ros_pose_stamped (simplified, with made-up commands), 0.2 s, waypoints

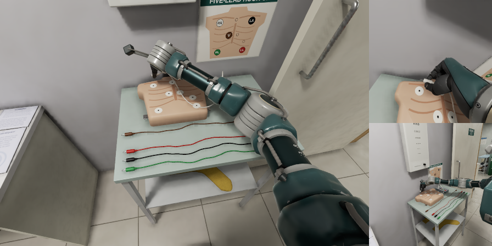R 766 -1 107, 28 23 -93, 94 -26 22, 1, tips 15 35 124, 16 58 126, 7 44 66, -10 42 58, -22 41 53. Base. Head -10 50. Camera 131 -16 529, 63 -11 -77, -17 -99 0
pose: {position: {x: 0.7663, y: -0.0012, z: 0.1068}, orientation: {x: -0.772, y: -0.608, z: -0.183, w: 0.003}}
gripper: {position: 0.0012}
thumb: {thumb_x: 0.0155, thumb_y: 0.0348, thumb_z: 0.1244}
index: {index_x: 0.0158, index_y: 0.0578, index_z: 0.1258}
middle: {middle_x: 0.0067, middle_y: 0.0442, middle_z: 0.0664}
ring: {ring_x: -0.0097, ring_y: 0.0419, ring_z: 0.0584}
little: {little_x: -0.0218, little_y: 0.0410, little_z: 0.0531}
base: {forward: 0.0000, left: 0.0000, turn_left: 0.000}
head: {pan: -0.173, tilt: 0.872}

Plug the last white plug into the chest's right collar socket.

pose: {position: {x: 0.7600, y: 0.0066, z: 0.1199}, orientation: {x: -0.670, y: -0.725, z: -0.078, w: -0.137}}
gripper: {position: 0.0002}
thumb: {thumb_x: 0.0161, thumb_y: 0.0399, thumb_z: 0.1231}
index: {index_x: 0.0162, index_y: 0.0528, index_z: 0.1243}
middle: {middle_x: 0.0067, middle_y: 0.0442, middle_z: 0.0659}
ring: {ring_x: -0.0099, ring_y: 0.0416, ring_z: 0.0581}
little: {little_x: -0.0216, little_y: 0.0410, little_z: 0.0533}
base: {forward: -0.0001, left: -0.0007, turn_left: 0.000}
